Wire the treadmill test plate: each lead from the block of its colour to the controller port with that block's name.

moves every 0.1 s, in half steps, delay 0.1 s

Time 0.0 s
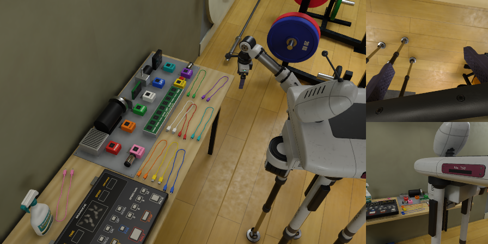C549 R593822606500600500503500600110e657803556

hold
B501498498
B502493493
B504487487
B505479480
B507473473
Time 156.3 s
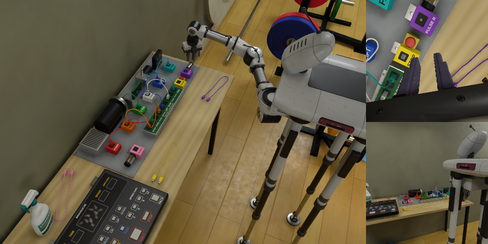C549 R531851679499600502596500529023e612808639

R554536449451554496500
R554538449452554499500
R554542449453552503500e583562507
R552544450454550507500e594564502
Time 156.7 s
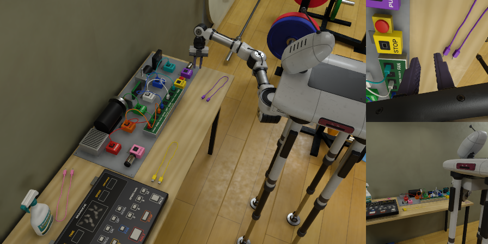C549 R541857668497595469600500492023e620817641

R554548449458548512500
R554552449463544515500
R556552448467540516500
R554552449471534515500
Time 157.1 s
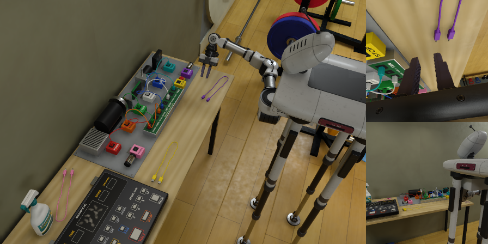C549 R552867658477582448591500459023e641831640

R552550450480524510500e595568456
R547546455488514508500e576550459
R531528470495506504500
hold
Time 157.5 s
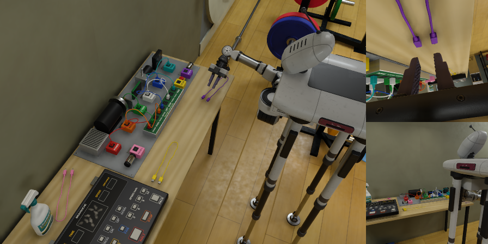C549 R562877648460572443582500443023e660846631

hold
hold
R500500500500500500500
R499502498
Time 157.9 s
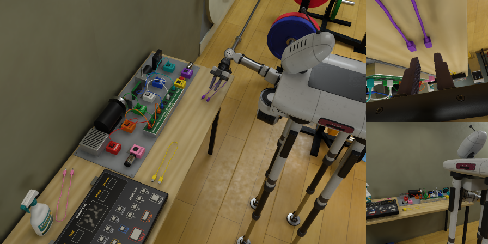C549 R564878646459571442582500443023e662847630

R490514480
R479528462500498500500
R475538455500496500500
R479540462
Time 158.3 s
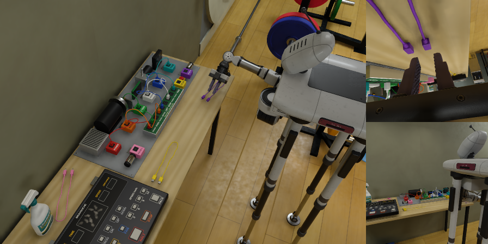C549 R561882641460571442582500443023e662849629

R487540477
R492536488
R497522497
hold
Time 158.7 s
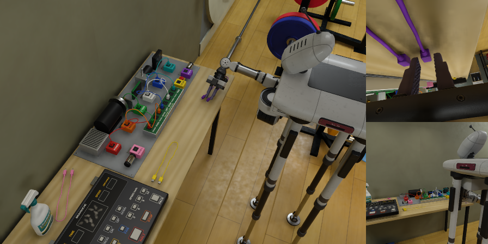C549 R559890637460571442583500444023e661854628

hold
R500500500500500500477
hold
R500500500
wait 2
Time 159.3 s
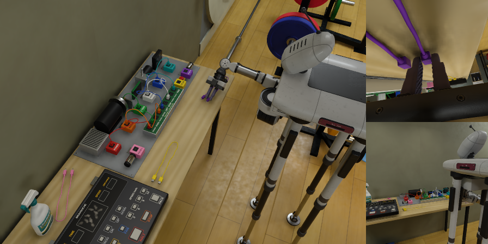C549 R559890637460571442583500444014e661855628

hold
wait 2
R498474501502498499500e496478509
R492450500505492496500e487458520
R478438502514482492500
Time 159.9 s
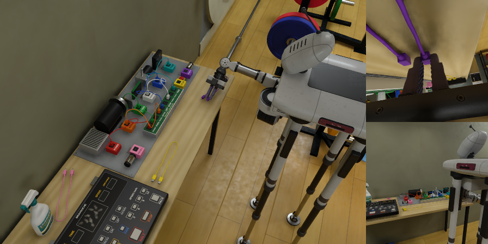C549 R558887637461572442583500445013e661854628

R464448504523470487500
R451456504532460487500
R447462503537454485500
R444466502542452488500
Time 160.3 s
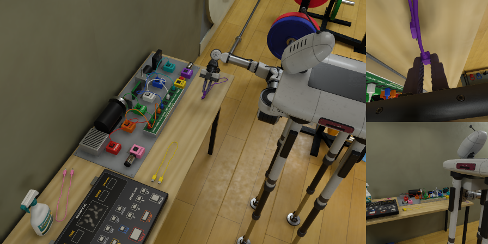C549 R551877638480583449593500464013e649840636

R446472501545450491500e410424520
R447476497546448495500e418430511
R449478496548446499500e433440505
R448480494547446505500e442450500
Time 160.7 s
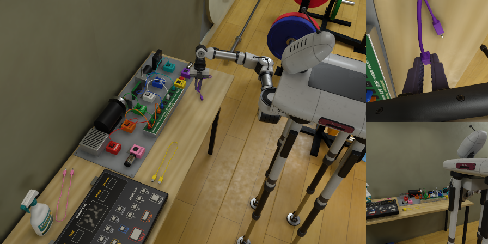C549 R540871638500597474600500499013e631825641

R450480494548444509500e458456498
R452484491548444515500e476464497
R452482491547444520500e489470497
R456486492545444525500e506480498
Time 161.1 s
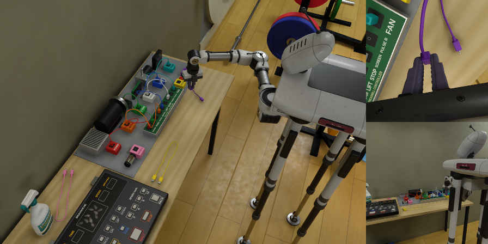C549 R530867637497600507593500537013e621816641

R456486492541444528500e516490499
R457490494539444533500e534502501
R455492494535444536500e542520502
R451496496532444539500e549536503
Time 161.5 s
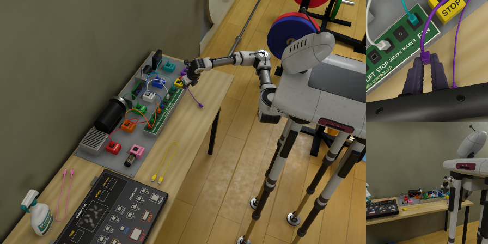C549 R521865635471591530571500570013e624814641

R448502499528446540500e548546501
R445512504521454536500
R445522510512466528500
R446534516504482515500
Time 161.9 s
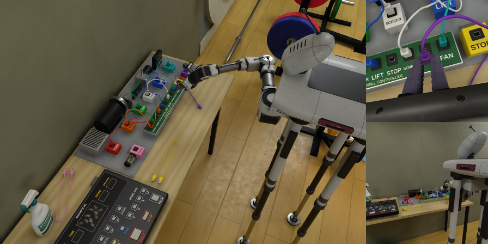C549 R510866635439574529543499590013e633822641

R454542515502494506500
R472530510
R488512503
hold
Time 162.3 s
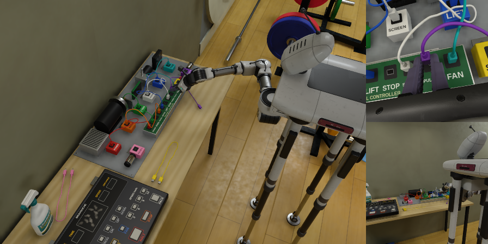C549 R502872638435571527538500593013e629830641

hold
hold
R500510500e500498500
R500518500
R500522500
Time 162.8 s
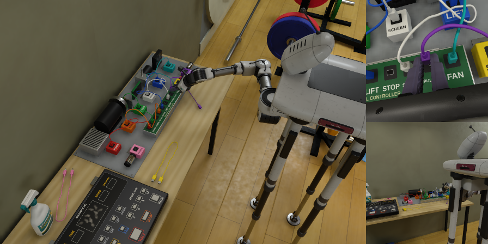C549 R502873638435571527538500592013e629830641

R500520500
R500516500
R500514500
hold
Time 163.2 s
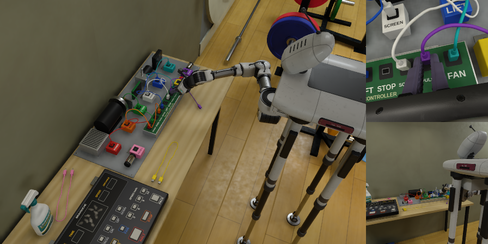C549 R502877638435571527538500592013e629832641

R500506500500500500500
hold
hold
R500514500499500498500
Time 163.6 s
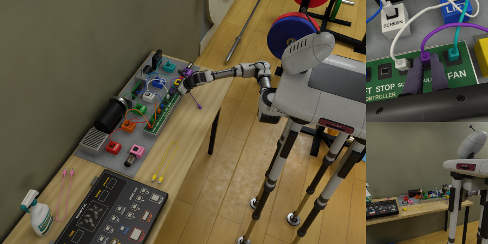C549 R502877638434570527538500592013e629833641

R500524500499500496500
R500530500498500494500
R498530501
R498528501496500493500
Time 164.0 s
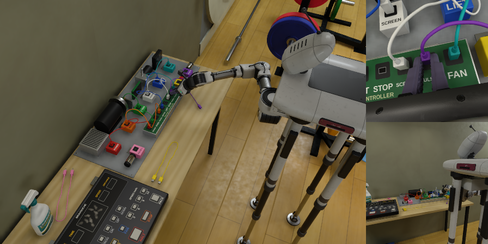C549 R502879638435571527538499592013e629834641

R500522500496500495500
R500514500
R500506500499500496500e498494501
R500502500499500498500e498490501
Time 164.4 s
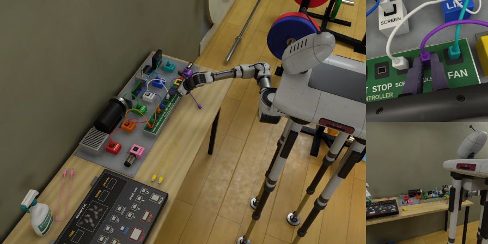C549 R502880638435571527538500593013e629835641

R500498500500500500500
hold
hold
hold
R500498500500500500510
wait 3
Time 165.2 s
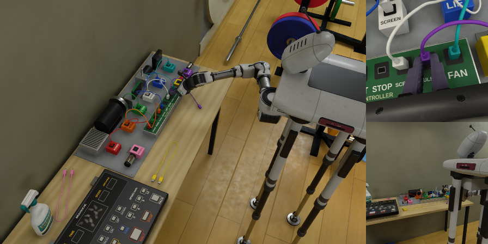C549 R502880638435571527538499592013e629834641

hold
hold
hold
hold
R521478492
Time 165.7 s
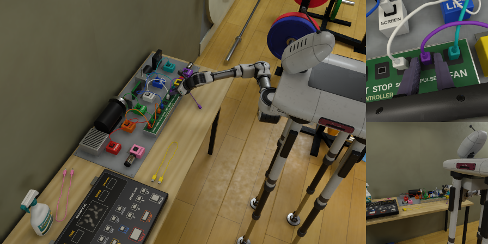C549 R502879638435571527538499592023e629833641

R542458486
R558450483496504493500
R560462485490510480500e521440502
R553474489483518463500
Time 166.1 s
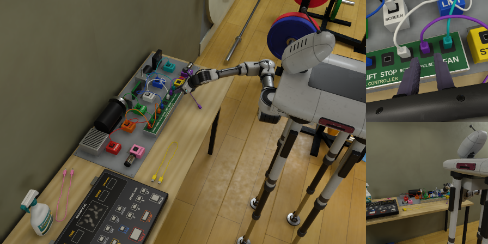C549 R511872635437573527540500592023e634830641

R545486491475524449500
R540494493468528441500
R538498493463528438500
R536500494460530441500e419470494
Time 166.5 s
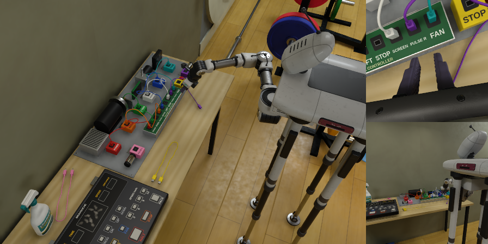C549 R520869634470593519554500584023e628816641

R533502492457530444500e425482493
R534504494455530446500
R534506494451528447500
R534510494450528450500e446528493
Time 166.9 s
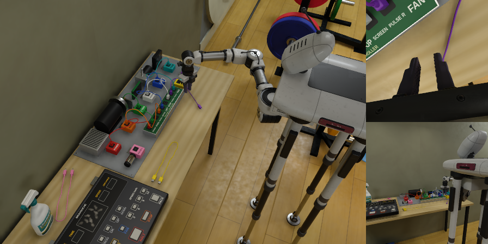C549 R527869632509599491571500571023e613813640

R534512494449528454500e452510491
R536518496450526458500e460500491
R536520496452524464500e471516494
R536532494462520476500e494538502
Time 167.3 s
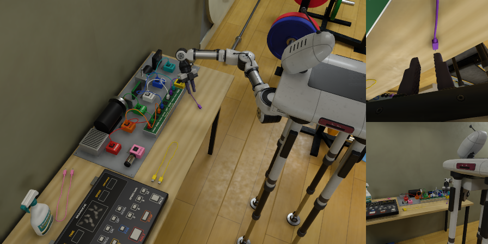C549 R534872631532583454583500556023e603816639

R534540494475512484500e509544508
R524530497490506493500
R510514499497502497500
hold
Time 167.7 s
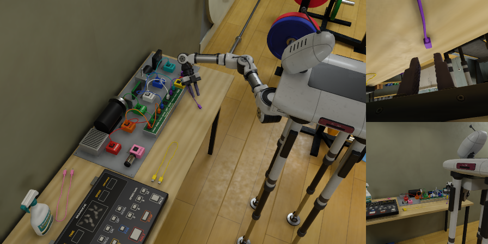C549 R539878630535571439587500549023e604823639

hold
R511512480
R524524462
R531536456500502500500
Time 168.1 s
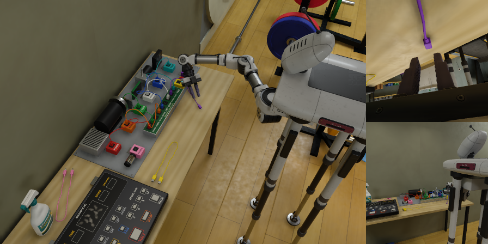C549 R540880628535571439587500549023e605823639

R525540466
R516542477e520516503
R507536488e506514500
R501520496e502508499
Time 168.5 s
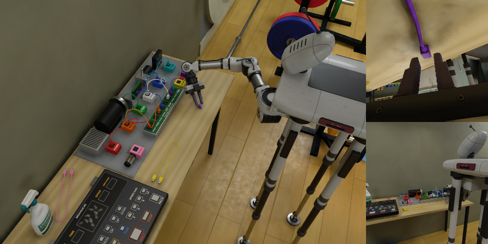C549 R545888621534571438587500549023e611827640

R500508500e502504499
Re502496499
R500500500500500500477
R500500500
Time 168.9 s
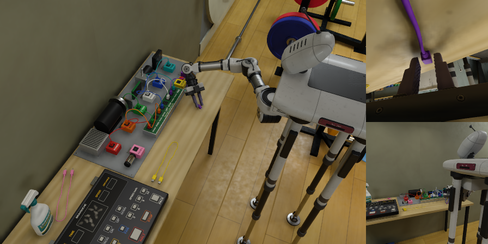C549 R545889621534571438587500549023e611828640

hold
hold
hold
hold
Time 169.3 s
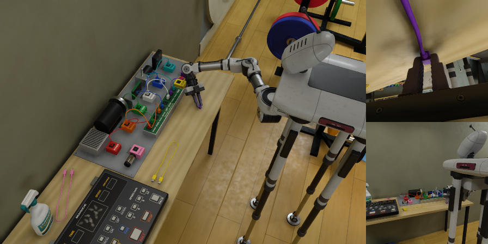C549 R545890621534571438587500549013e611827640

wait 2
R499472504502498501500
R496444514505498503500
R490430538515492510500
R483436563526486517500
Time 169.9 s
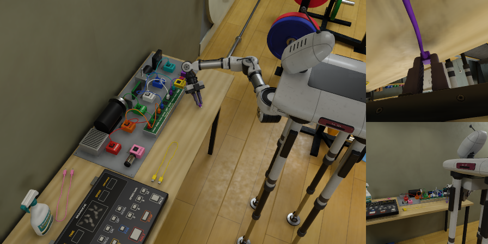C549 R545884622534572440587500549013e612824641

R478446583539480526500e505432496
R476456590545476533500e515432496
R478464590549474540500e539440497
R481470585550472544500e556452498
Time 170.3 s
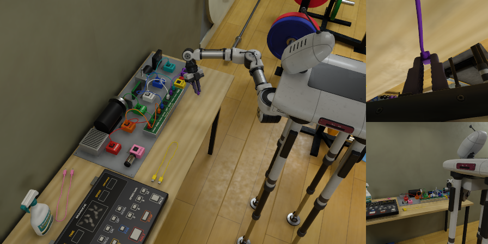C549 R541873637527589463580500560013e613812640

R484476582549472546500e570464498
R485478579547472549500
R485478579544472552500
R487480579540472553500
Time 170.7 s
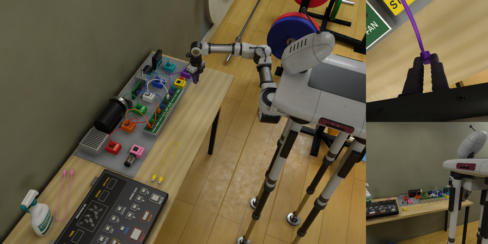C549 R538868654501600499567500574013e626805639

R488482581536472554500e600534494
R487484585533474555500e595550491
R484492590530474554500e583570491
R479500593525478551500e556586492
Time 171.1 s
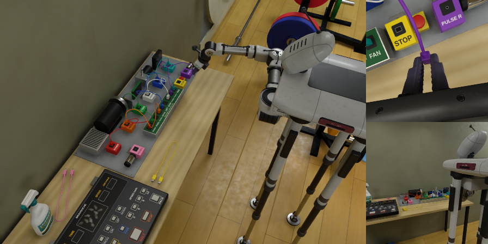C549 R535864670464591522551500586013e645811638

R469514588518482541500e522582498
R460530578513488530500e490576503
R454538555507494517500e467554508
R458548533e459538508
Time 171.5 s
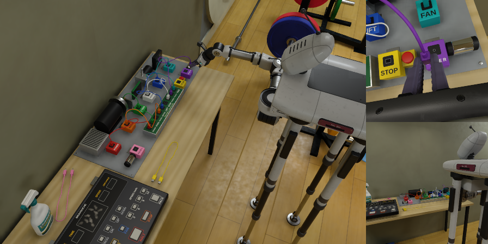C549 R530865688437573527539500592013e651826637

R472536512500500500500e469518507
R488516503
hold
hold
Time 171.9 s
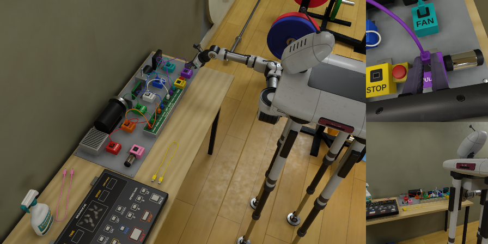C549 R524872692435570527538499593013e645831639

hold
hold
hold
hold
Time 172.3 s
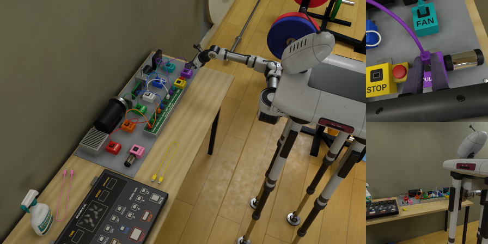C549 R524872692435571527538500592013e645831639

hold
hold
R500508500
R500516500
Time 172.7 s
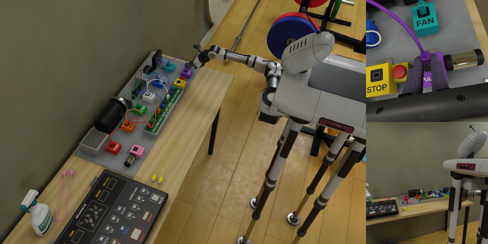C549 R524872692435571527538500592013e645831639

R500522500
R500520500
R500518500
R500516500
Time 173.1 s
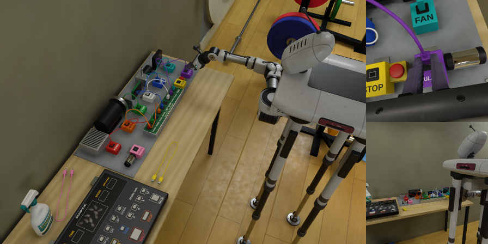C549 R524876692435571527538500593013e645833639

hold
hold
R500506500
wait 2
R500516500499500496500
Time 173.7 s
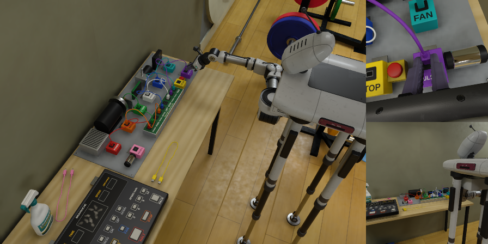C549 R525877692434570527538499592013e645834638

R498526501
R498532501496500495500
R498530501496500495500
hold
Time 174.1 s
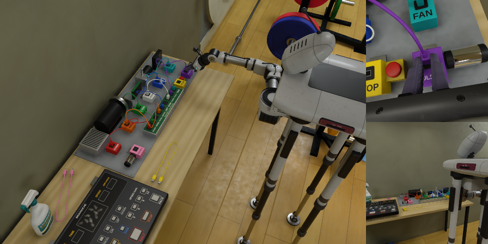C549 R525878692435570527538499593013e645835638

hold
R500520500
R500514500497500497500e500496500
R500510500498500499500e502496499
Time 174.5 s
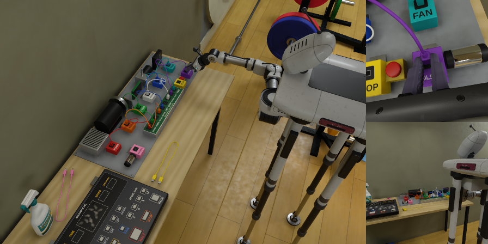C549 R525878692435571527538499593013e645835638

R500506500500500500500
hold
hold
R500510500499500496500
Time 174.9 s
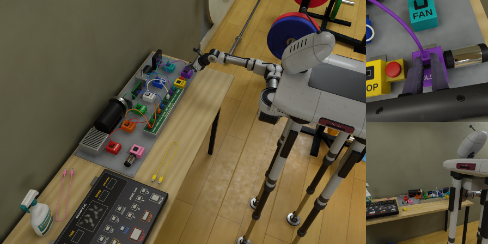C549 R525878692434570527538499593013e645835638

R498516501
R498526501496500495500
R498538501496500493500
R498540501
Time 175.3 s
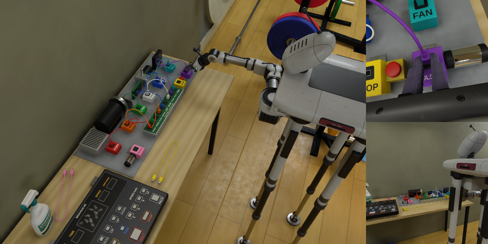C549 R525879692434570527538500593013e645835638

R498534501
R500518500496500495500
R500506500497500497500
R500500500499500498500
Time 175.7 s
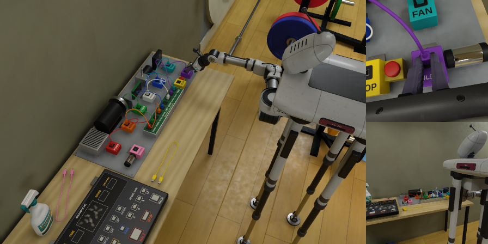C549 R524880692435571527538499593013e644836638

R500498500500500500500
hold
R500496500
hold
hold
R500496500500500500510
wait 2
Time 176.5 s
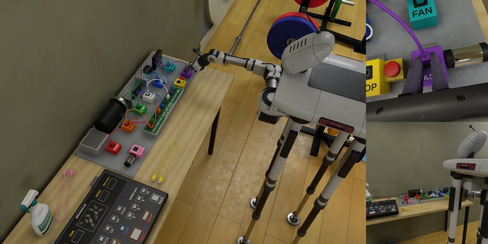C549 R524880692435571527538499593013e645836638

hold
hold
hold
hold
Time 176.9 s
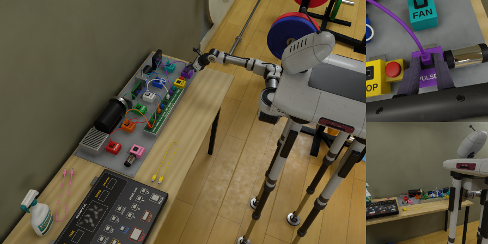C549 R524879692435571527538499593023e645835638

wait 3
R500502500
R502502499e504496499
Re504496499
hold
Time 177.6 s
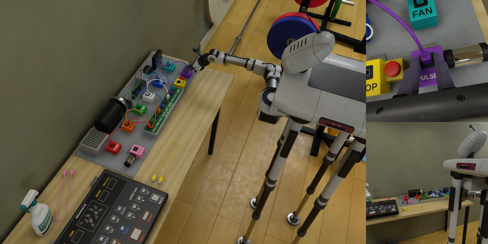C549 R525879692435571527538499593023e645835638

hold
R516478489500500500503
R532458474
R534446444499504498500e549464490
R521456415496506495500e538452493
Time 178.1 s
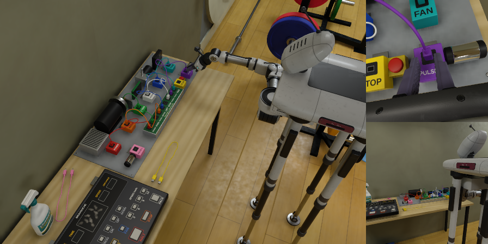C549 R528875690435571527538499593023e649833637

R500472394495510489500e513448500
R488488387494514485500e487458506
R476492382491518482500e460456512
R474498383488522481500e442458515
